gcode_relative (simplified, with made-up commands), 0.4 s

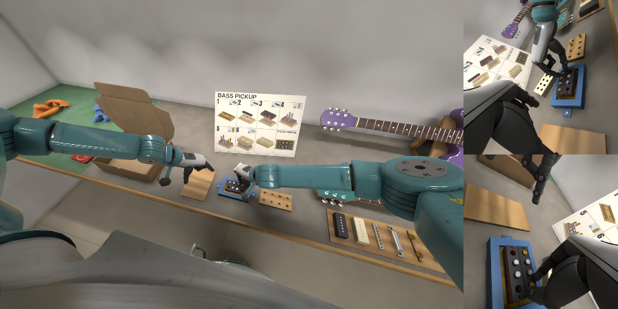R 436 66 874, 0 0 -100, 70 71 0, 5, tips 15 32 124, 16 58 125, 7 45 63. L 393 233 934, 1 0 -100, -71 70 0, 68, tips 15 10 124, 15 -103 125, 6 -43 74. Base. Head 16 50. Camera 113 21 1455, 61 18 -77, 27 -96 0

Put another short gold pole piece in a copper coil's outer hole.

T1 G91 G1 X0.4 Y-1.4 Z3.5 A0.0 B0.0 C0.0 S5.6
T1 M100 (index) 0.1 2.9 0.0
T1 M100 (middle) -0.9 -1.6 8.4
T2 G91 G1 X0.0 Y0.0 Z0.0 A0.0 B0.0 C0.0 S68.2
